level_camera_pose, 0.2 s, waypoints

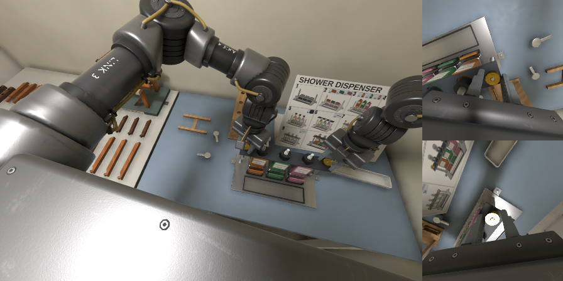R 397 536 244, -1 100 0, 54 0 -84, 35. L 123 536 305, 0 100 0, -70 0 71, 35. Base. Camera 676, 0 85 53, 100 0 0
R599634311499600500554500416035 L531634326500600500430500571035 B500500500

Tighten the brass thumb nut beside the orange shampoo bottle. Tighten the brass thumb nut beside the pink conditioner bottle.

R599634311499600500554500416002 L531634326500600500430500571000
